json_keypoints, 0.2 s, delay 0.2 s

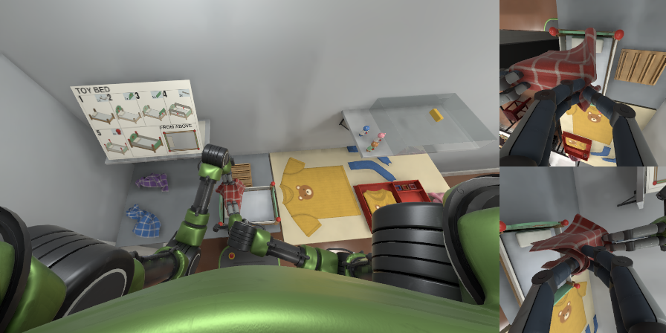R 314 62 303, 82 19 -54, 55 -4 83, 0, tips 0 -6 146, 12 7 148, -12 6 148. L 435 67 304, -27 -12 -96, 96 -3 -27, 0, tips 0 8 146, 12 -5 148, -12 -6 147. Base. Camera 97 -4 1063, 47 -3 -88, -6 -100 0
{"right": {"points": [215.6, 39.1, 367.3, 308.6, 62.8, 294.6, 319.7, 61.9, 311.2], "thumb": [0.0, -6.0, 146.1], "index": [11.5, 6.6, 147.6], "middle": [-11.5, 6.2, 147.8]}, "left": {"points": [466.6, 80.9, 418.7, 444.2, 66.3, 301.3, 425.0, 66.9, 306.6], "thumb": [0.0, 7.6, 145.8], "index": [11.5, -5.3, 147.9], "middle": [-11.5, -6.4, 147.4]}, "base": [0.0, 0.0, 0.000]}

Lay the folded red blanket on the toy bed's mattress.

{"right": {"points": [216.5, 23.0, 363.2, 307.7, 55.1, 291.4, 319.3, 52.0, 307.5], "thumb": [0.0, 11.5, 136.9], "index": [11.5, -9.3, 140.1], "middle": [-11.5, -9.6, 140.3]}, "left": {"points": [470.9, 50.6, 415.5, 445.8, 57.4, 297.9, 426.2, 56.9, 303.8], "thumb": [0.0, -10.2, 136.6], "index": [11.5, 11.3, 139.5], "middle": [-11.5, 8.1, 140.9]}, "base": [0.1, -0.2, 0.000]}
